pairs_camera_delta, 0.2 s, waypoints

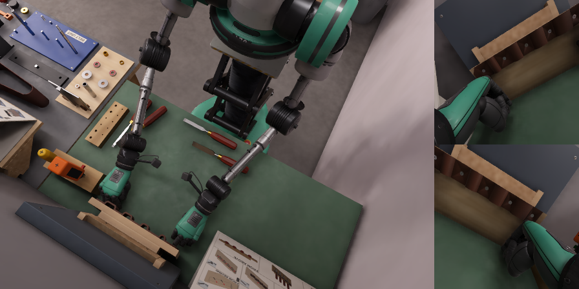R -330 208 862, -15 81 57, -38 48 -79, 0, tips 21 44 80, 17 48 124, 6 44 74, -10 40 66, -22 39 60. L -138 301 834, -46 64 61, 38 -48 79, 0, tips 21 -44 80, 17 -48 124, 6 -44 75, -10 -40 66, -22 -39 60. Base. Camera 1732, 4 -33 -94

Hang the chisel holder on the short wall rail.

R: position x=+0 y=+0 z=+0 thumb thumb_x=+0 thumb_y=+0 thumb_z=+0 index index_x=+0 index_y=+0 index_z=+0 middle middle_x=+0 middle_y=+0 middle_z=+1 ring ring_x=+0 ring_y=+0 ring_z=+0 little little_x=+1 little_y=+0 little_z=+0 | L: position x=+6 y=-13 z=+1 rotation rx=-0.6 ry=-0.5 rz=-0.4 thumb thumb_x=+0 thumb_y=-1 thumb_z=+0 index index_x=+0 index_y=+1 index_z=+0 middle middle_x=+0 middle_y=+0 middle_z=+0 ring ring_x=+0 ring_y=+0 ring_z=+0 little little_x=+0 little_y=+0 little_z=+1 | base forward=+0 left=+0 turn_left=+0.0
